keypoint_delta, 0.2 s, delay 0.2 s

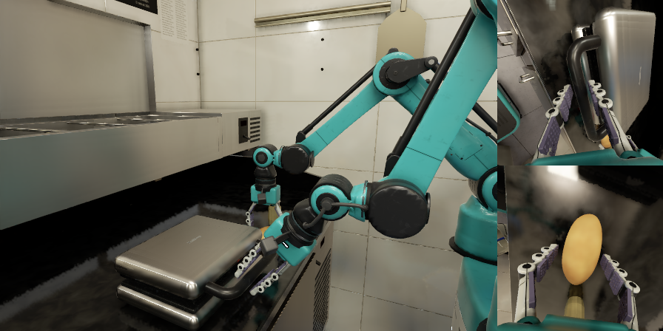R 52 425 927, 0 100 0, -92 0 39, 85. L 3 365 583, -54 79 30, -69 -62 38, 33. Camera 450, 0 21 98, 100 1 0

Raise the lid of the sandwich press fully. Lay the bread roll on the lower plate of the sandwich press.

R500505500471500512528500487 L498502501512512494490491506
